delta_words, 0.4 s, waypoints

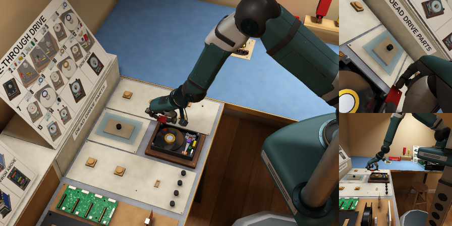R -25 1091 829, 6 99 11, -94 2 35, 18, tips 17 23 107, 17 69 108, 6 44 63. Base. Camera 1145, 0 79 62, 100 0 0

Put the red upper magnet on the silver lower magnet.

R right 85 down 3 near 47 ccw 1 tipright 1 close 15t500505498i501494497m500501499 B500500500
